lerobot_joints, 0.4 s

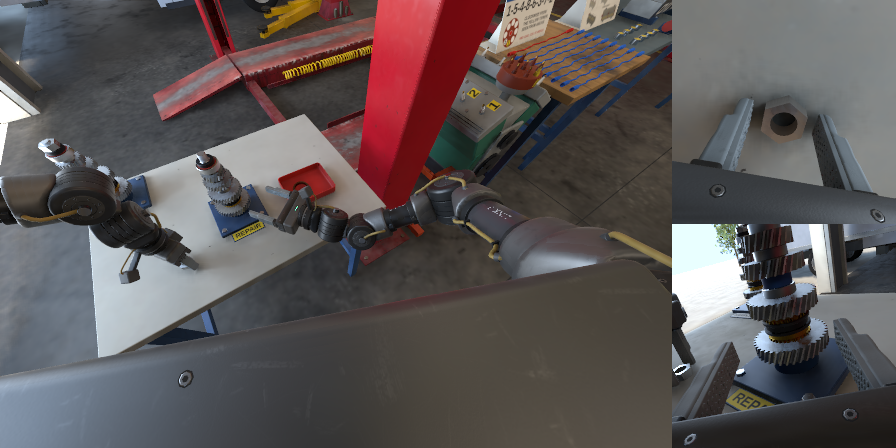R joints 56 15 -112 94 40 -12 -126, 512 126 100, 50 87 2, 87 -50 0, 79. L joints 94 53 -123 118 -62 -12 121, 408 364 16, 0 0 -100, 51 86 0, 50. Torso joints 729. Base. Camera 116 -11 608, 49 -9 -86, -17 -98 0
{"right_j1.pos": 56.2, "right_j2.pos": 15.2, "right_j3.pos": -112.3, "right_j4.pos": 94.1, "right_j5.pos": 40.4, "right_j6.pos": -12.3, "right_j7.pos": -126.0, "right_grip.pos": 71, "left_j1.pos": 93.5, "left_j2.pos": 53.3, "left_j3.pos": -122.8, "left_j4.pos": 118.5, "left_j5.pos": -62.4, "left_j6.pos": -11.8, "left_j7.pos": 121.0, "left_grip.pos": 46, "t1.pos": 729.2, "forward.pos": 0.0, "left.pos": 0.0, "turn_left.pos": 0.0}

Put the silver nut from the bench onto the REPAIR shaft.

{"right_j1.pos": 56.2, "right_j2.pos": 15.2, "right_j3.pos": -112.3, "right_j4.pos": 94.1, "right_j5.pos": 40.4, "right_j6.pos": -12.3, "right_j7.pos": -125.9, "right_grip.pos": 71, "left_j1.pos": 93.5, "left_j2.pos": 53.3, "left_j3.pos": -122.7, "left_j4.pos": 118.3, "left_j5.pos": -62.5, "left_j6.pos": -11.7, "left_j7.pos": 121.3, "left_grip.pos": 0, "t1.pos": 729.1, "forward.pos": 0.0, "left.pos": 0.0, "turn_left.pos": 0.0}
